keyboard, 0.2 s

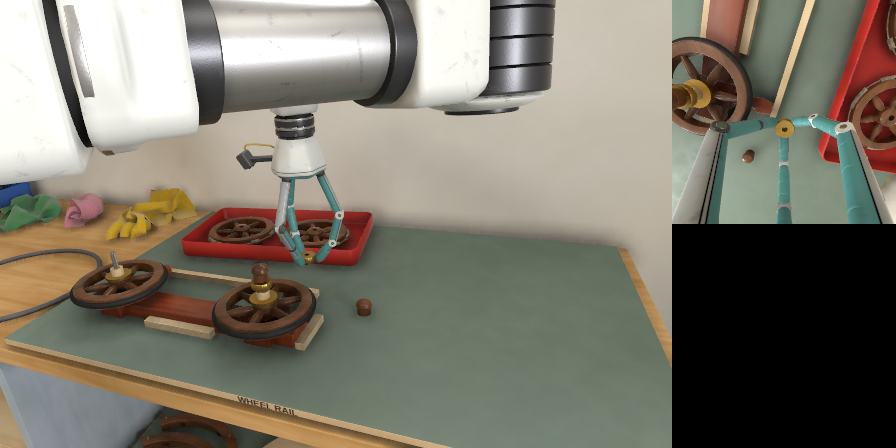R -68 336 684, 0 100 0, 52 0 85, 24, tips 0 -17 199, 16 10 200, -16 10 199. Base. Camera 415, -2 38 92, 100 6 0

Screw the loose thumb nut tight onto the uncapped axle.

> a48 r16 s2 q11 x15
